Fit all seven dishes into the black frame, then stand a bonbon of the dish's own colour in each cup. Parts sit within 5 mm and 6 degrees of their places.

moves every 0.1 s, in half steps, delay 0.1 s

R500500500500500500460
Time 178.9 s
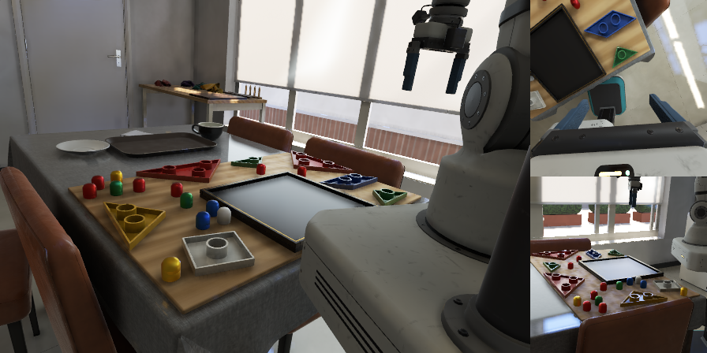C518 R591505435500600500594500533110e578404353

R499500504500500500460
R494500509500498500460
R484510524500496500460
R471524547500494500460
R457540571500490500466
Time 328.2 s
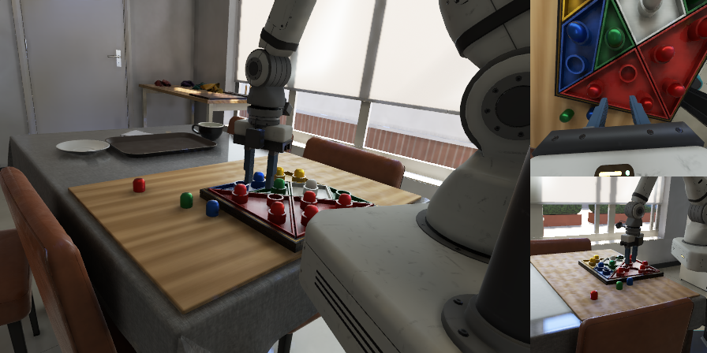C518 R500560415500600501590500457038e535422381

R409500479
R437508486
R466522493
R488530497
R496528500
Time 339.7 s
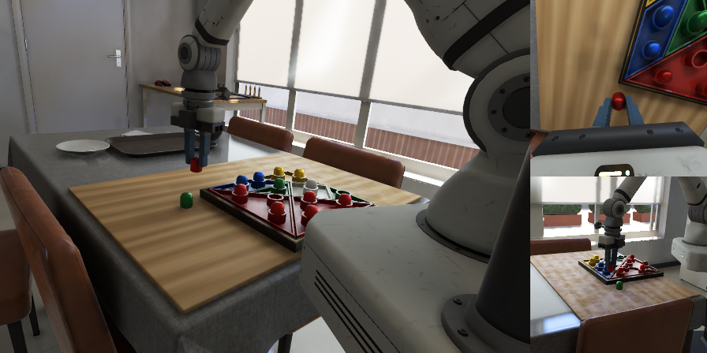C518 R470556429499600501590501456026e522432386

R614498483
R612498482
R610500483
R605500485
R586504489
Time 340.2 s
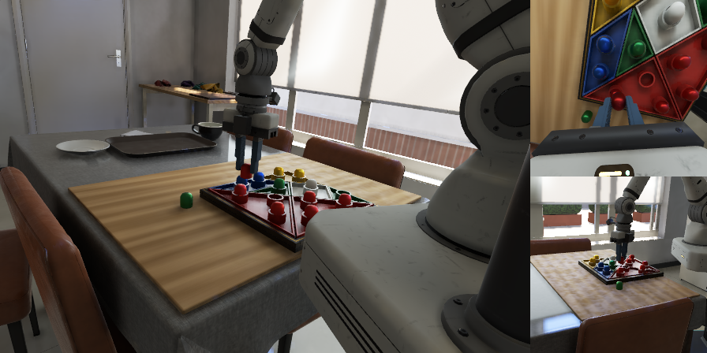C518 R499556425499600501590501456026e537422384

R564508491
R537524493
R516536498
R504534500
R500522500
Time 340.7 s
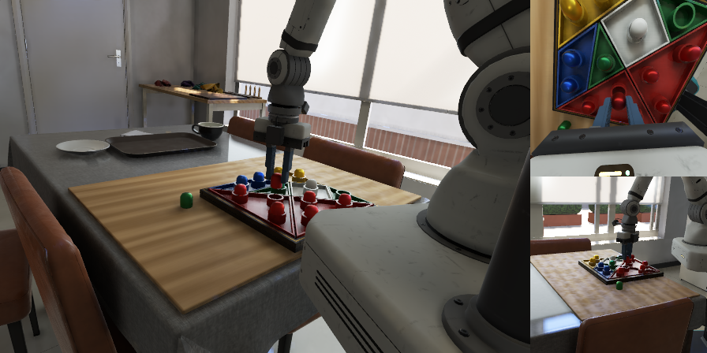C518 R513560423500600501590501456026e542421386

R500510500
R500504500
hold
hold
hold
R500502500
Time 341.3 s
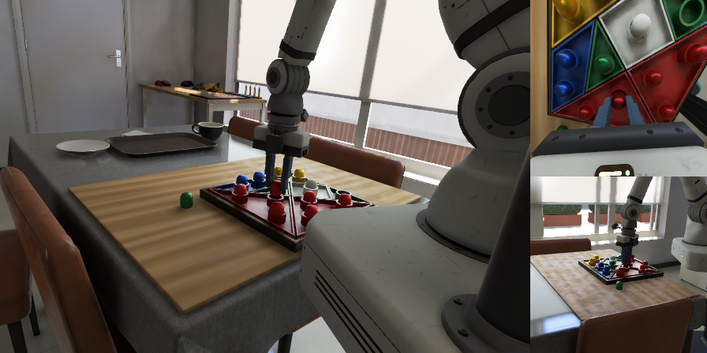C518 R513563423500600501590501456026e540423388

R502508501
R502516501
R500520500
R500518500
R500514500
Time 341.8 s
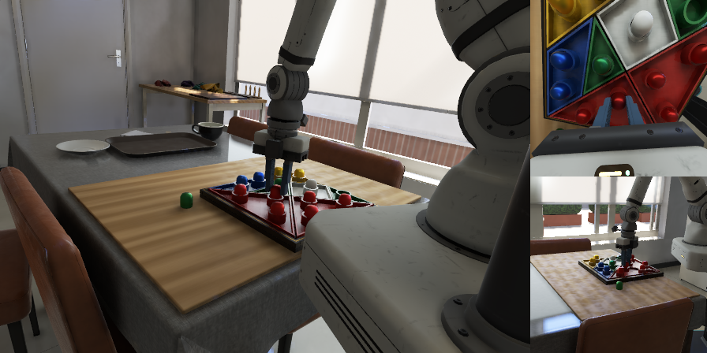C518 R513567423500600501590500456026e539424390

hold
hold
hold
R500500500500500500510
R500500500500500500509
hold
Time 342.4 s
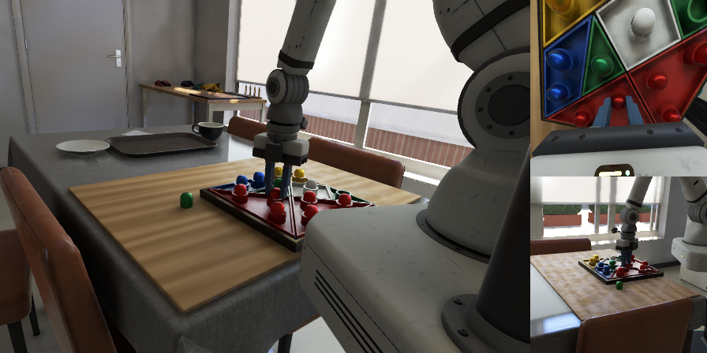C518 R514568423500600501590501456027e538425391

hold
R500492500
R500480500
R498468499
R492460499
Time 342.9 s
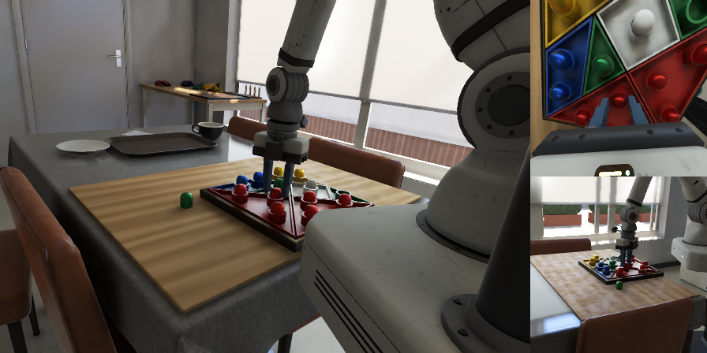C518 R513566423500600501590501456035e539424390

R475464497500500500504
R450480495
R424494492
R403500490
R392500490
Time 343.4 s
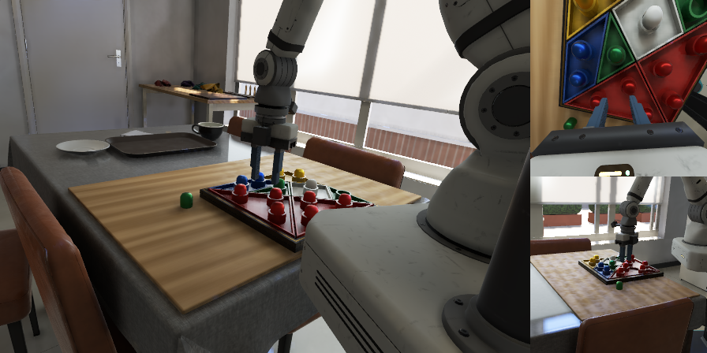C518 R504560422500600501590501456039e537422385

R389500488
R388500490
R389500488
R403500490
R424502492
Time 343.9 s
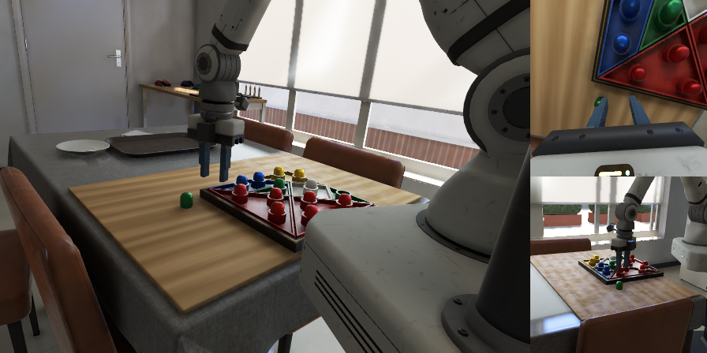C518 R476559419500600501590500456039e523429383

R450510495
R475524499
R490530498
R498526499
R500514500
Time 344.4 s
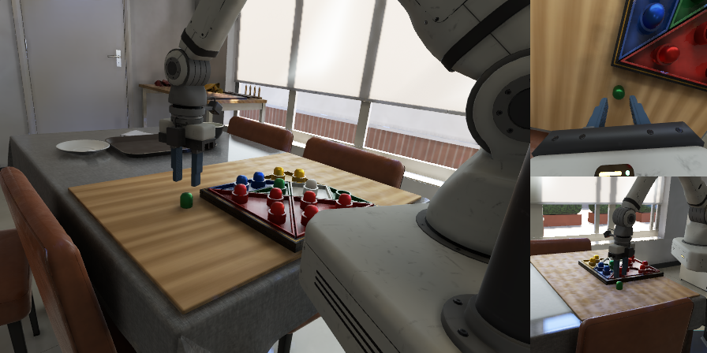C518 R464564418500600501590500456039e515436383

R502506501
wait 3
R500500500
hold
hold
R500508500
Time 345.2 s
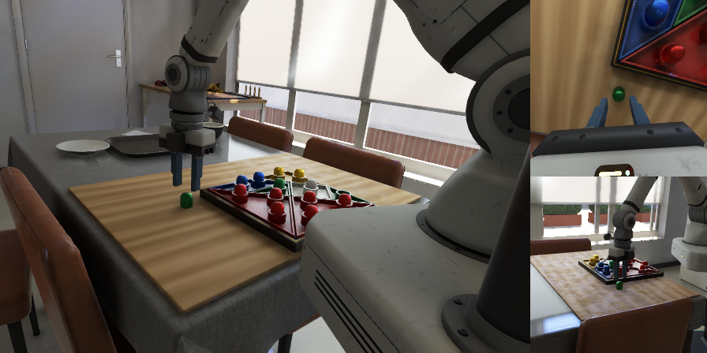C518 R464566418500600501590501456039e515437384

R500518500
R500528500
R500530500
R500526500
R500518500
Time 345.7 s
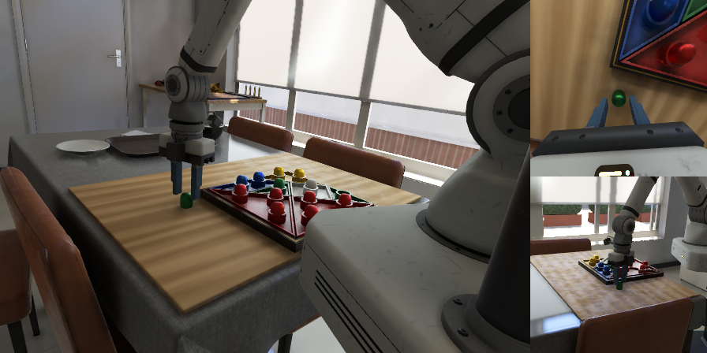C518 R464571418500600501590501456039e512440385

R500508500
hold
hold
R500500500500500500484
hold
hold
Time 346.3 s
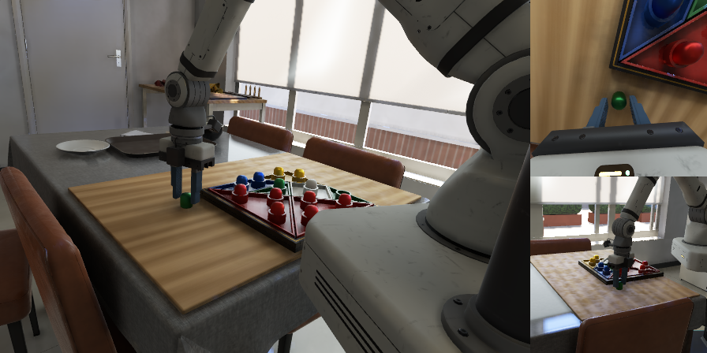C518 R464573418500600501590501456037e511441386

hold
hold
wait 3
R503486499
R508470501
R528448507
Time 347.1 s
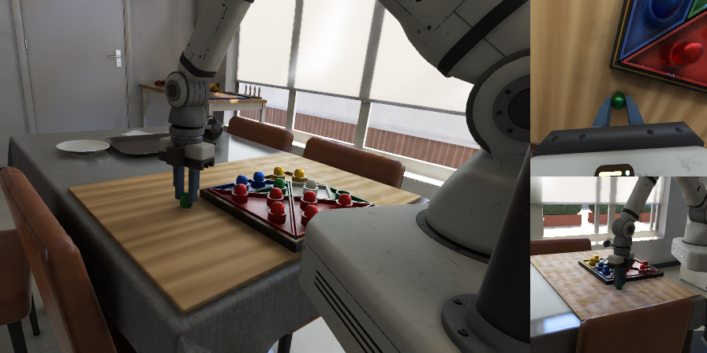C518 R464572418500600501590501456025e512441385

R551432512
R577428517
R594438522
R606462525
R611484524
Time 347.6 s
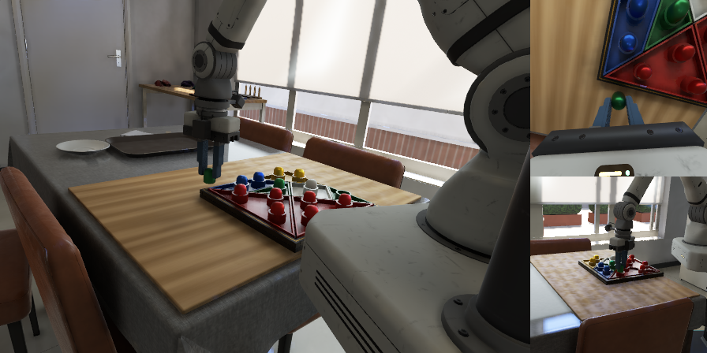C518 R479557421499600501590501456025e526428383

R613498525
R613500525
R613500525
R610498526
R610500526
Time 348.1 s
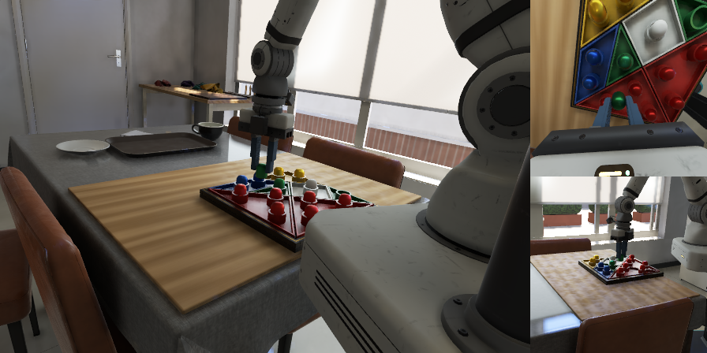C518 R507555428499600501590501456025e541421386

R610500526
R611500524
R611500524
R610500526
R604500524
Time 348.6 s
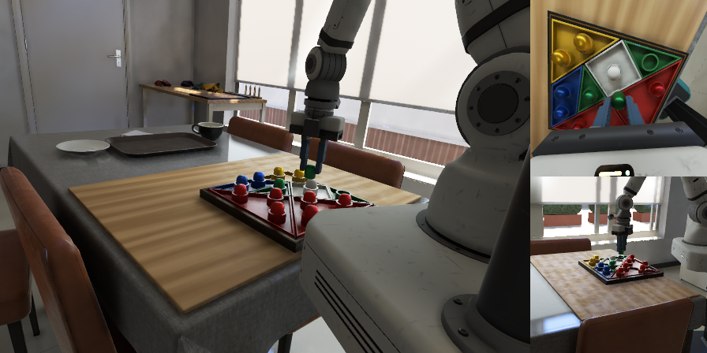C518 R536555434499600501590501456025e555418389

R586504521
R563510514
R535524509
R516536504
R504534501
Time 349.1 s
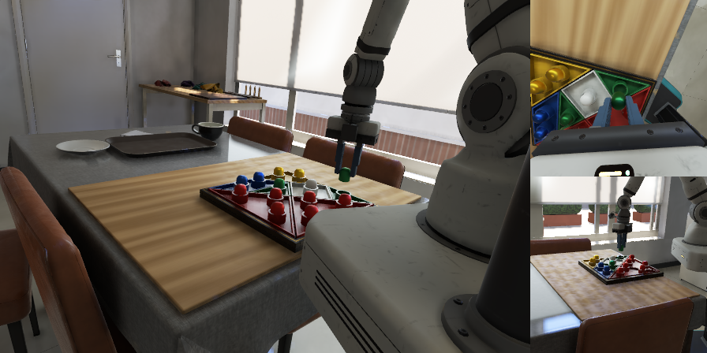C518 R555558439499600501590501456025e565419393

R502524501
R500510500
hold
hold
hold
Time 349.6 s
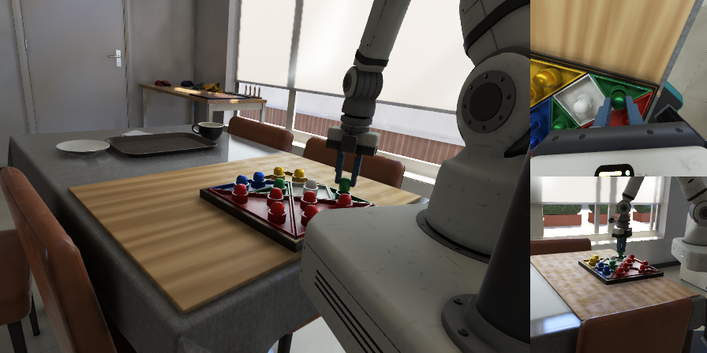C518 R556563439500600501590500456025e564422398

hold
R500504500
R500508500
R500516500
R500520500
R500520500
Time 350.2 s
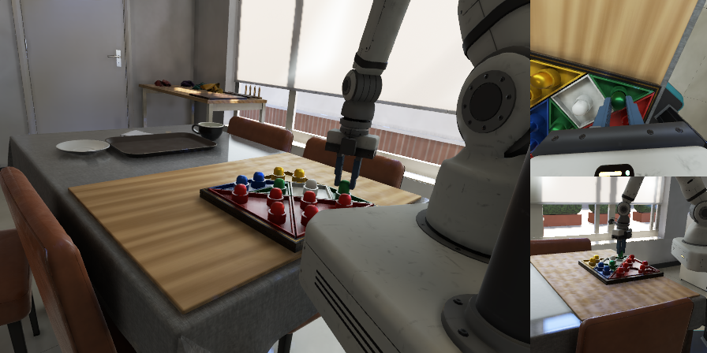C518 R556565439500600501590500456025e564423399

R500514500
hold
hold
R500502500500500500509
hold
hold
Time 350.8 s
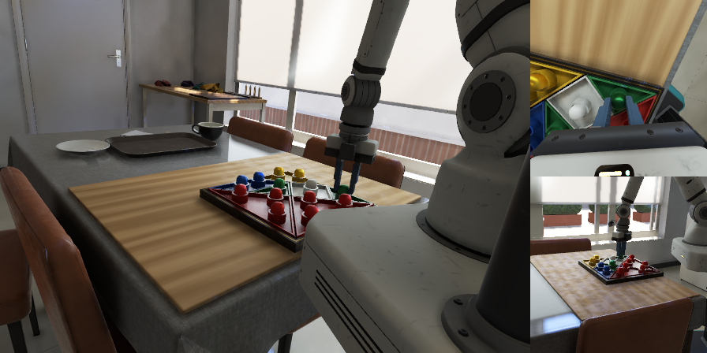C518 R556568439500600501590500456025e563424402

hold
R501496498
R501486498
R500472500
R500452504
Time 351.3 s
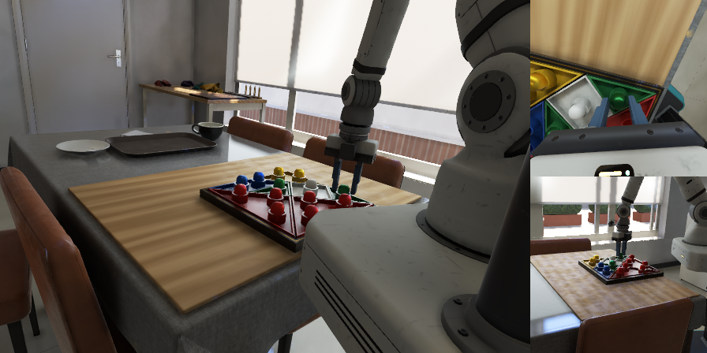C518 R556566439500600501590500456034e564423400

R505436510500500500526
R514426529
R525426551
R535432570
R540442578
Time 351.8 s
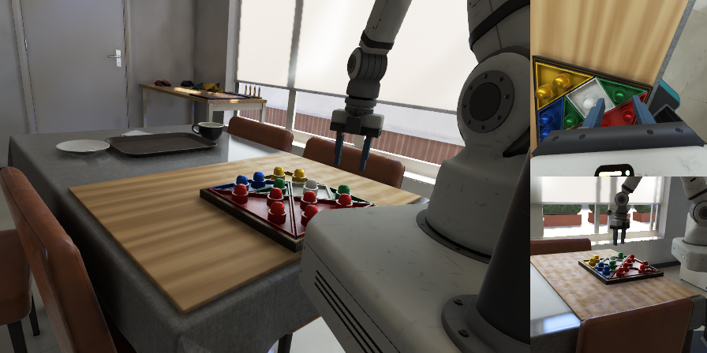C518 R558551444500600501590500456054e567417391

R536464568
R526486553
R514498529
R508500514
hold
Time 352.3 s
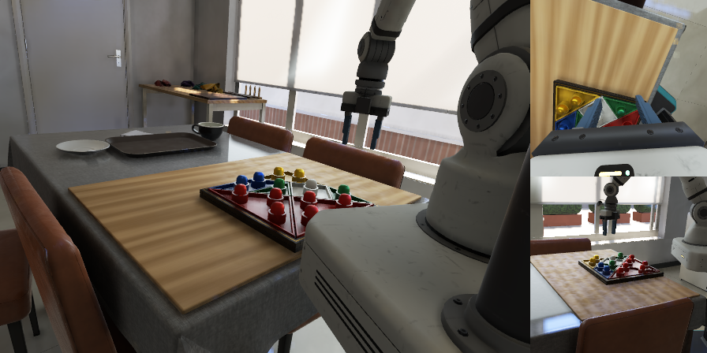C518 R566543459500600500590500456060e572418394

hold
hold
hold
hold
hold
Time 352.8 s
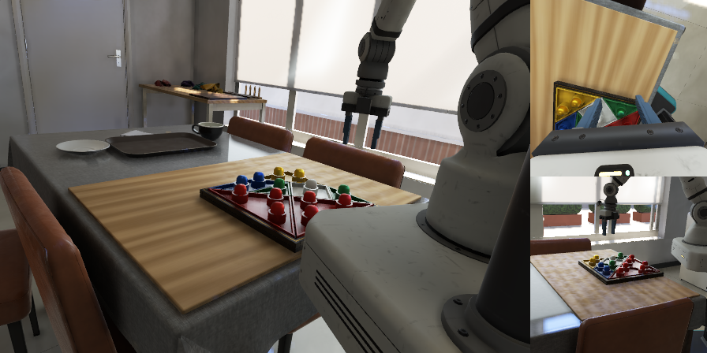C518 R566543460500600501590500456060e572419394

hold
hold
hold
hold
hold
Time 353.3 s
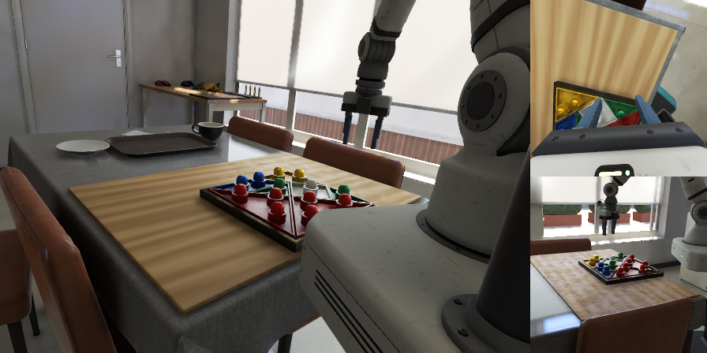C518 R566543460500600501590500456060e572419394

done
